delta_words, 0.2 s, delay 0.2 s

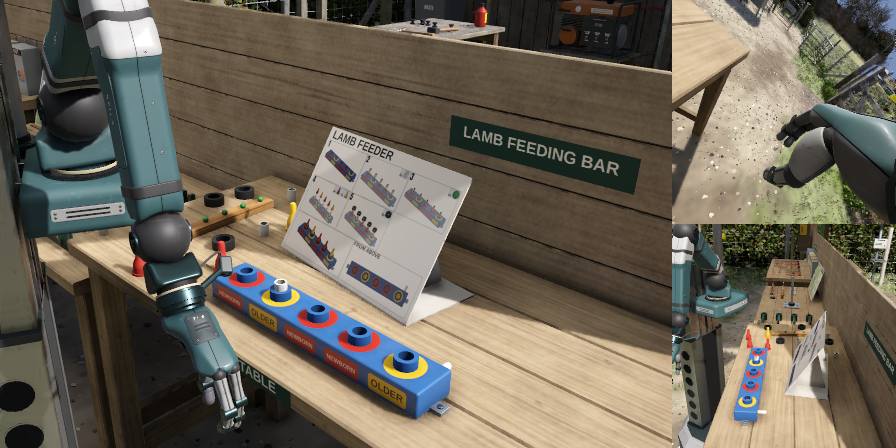R -147 586 710, 0 100 0, 56 0 -83, 44, tips 15 17 124, 24 77 126, 7 76 125. Base. Camera 698, 0 41 91, 100 -1 0

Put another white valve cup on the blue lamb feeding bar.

Rt500500500i500500500m500500500 B519500517
